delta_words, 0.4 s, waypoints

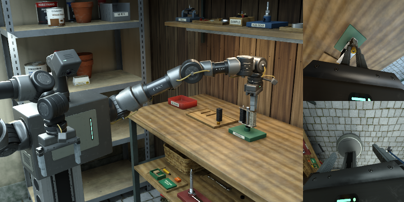R -317 523 973, 0 100 0, -76 0 -65, 110. L 466 524 1485, 0 100 0, -57 0 -82, 17. Base. Camera 679, -1 30 95, 100 4 0

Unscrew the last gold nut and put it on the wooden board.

R right 0 L right 0 cw 6 open 15 B500500500
